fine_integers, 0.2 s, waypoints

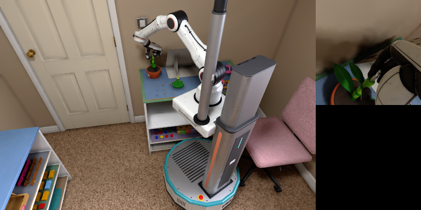R 761 -22 942, 14 -2 -99, 7 -100 3, 13, tips 24 42 155, 24 91 157, 9 63 99, -14 58 88, -31 56 80. Base. Camera -574 730 1766, 64 -37 -67, -53 -85 -4
76073,-2154,94196,31108,1057,2205,1332,2409,4210,15464,2447,9056,15690,931,6288,9918,-1396,5790,8839,-3067,5624,7972,0,0,0

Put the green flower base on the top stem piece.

73709,-2282,97937,31108,1056,2204,1340,2422,4263,15470,2452,9080,15614,832,6229,10501,-1395,5829,9328,-3004,5656,8241,15,-2,1
